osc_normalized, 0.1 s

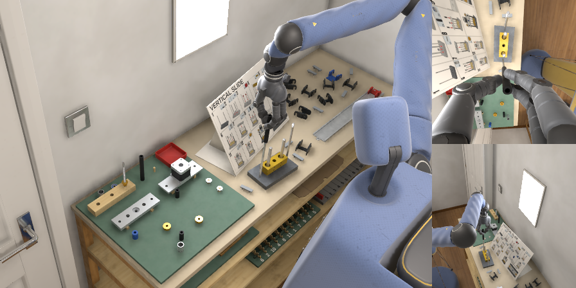R 563 -266 1147, -4 1 -100, -100 9 4, 1, tips 0 -14 176, 15 9 178, -15 10 178. Base. Camera -219 916 2334, 47 -56 -68, -73 -69 6

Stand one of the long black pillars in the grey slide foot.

[-0.003, 0.004, -0.059, 0.000, 0.000, 0.000, 1.00, 0.000, 0.000, 0.000, 0.000, 0.000, 0.000, 0.000, 0.000, 0.000, 0.000, 0.000, 0.000]
